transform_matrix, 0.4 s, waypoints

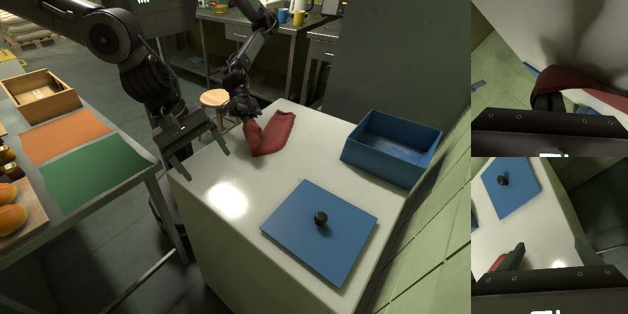R 571 -121 129, 29 29 -91, -13 -93 -33, 92. L 484 87 58, 85 -26 -47, -2 85 -52, 6. Base. Camera 921 -270 478, -62 41 -67, 57 82 -4
right matrix: 0.949 -0.132 0.287 0.571 -0.216 -0.934 0.286 -0.121 0.230 -0.333 -0.914 0.129; gripper: 0.092
left matrix: -0.533 -0.023 0.846 0.484 -0.451 0.853 -0.262 0.087 -0.716 -0.521 -0.465 0.058; gripper: 0.006
base: 0.000 0.000 0.000

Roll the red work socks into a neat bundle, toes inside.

right matrix: 0.982 -0.055 0.182 0.564 -0.103 -0.957 0.271 -0.042 0.159 -0.285 -0.945 0.116
left matrix: -0.224 -0.421 0.879 0.494 -0.964 0.230 -0.136 0.100 -0.145 -0.878 -0.457 0.057; gripper: 0.000
